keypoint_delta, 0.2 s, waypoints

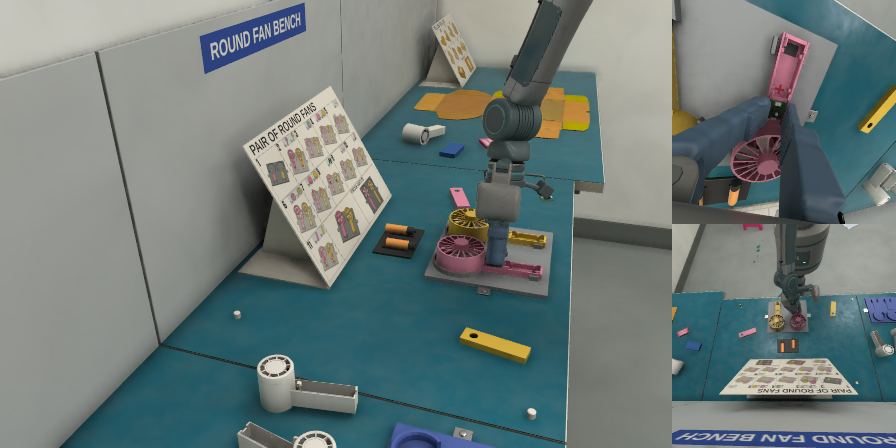R 276 555 917, -8 96 -25, -34 -26 -90, 19. Base. Camera 594, -1 46 89, 100 3 0

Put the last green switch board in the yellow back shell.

R500480500500500500500500500 B499500500
